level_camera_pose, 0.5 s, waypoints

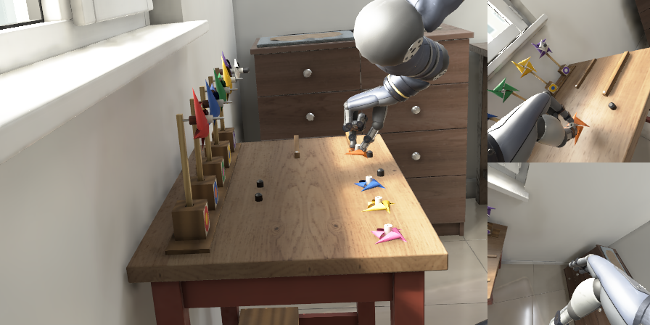R 377 -26 1610, 0 100 0, -76 0 65, 96, tips 15 -12 123, 21 106 124, 4 106 125, -13 107 122, -28 104 102. L 210 336 1195, -22 97 5, 81 21 -54, 0, tips 15 -36 125, 16 -57 127, 6 -45 66, -10 -41 58, -21 -41 53. Base. Camera 393, -2 29 96, 100 8 0
R594493653500600500424500565096t500500500i500500500m500500500r500500500l500500500 L552584549478597505581521446000t500500500i500500500m500500500r500500500l500500500 B500500500

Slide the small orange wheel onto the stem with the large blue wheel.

R594494652 L541572537443582506567550445000t501491497i501510497m500500499r499500500
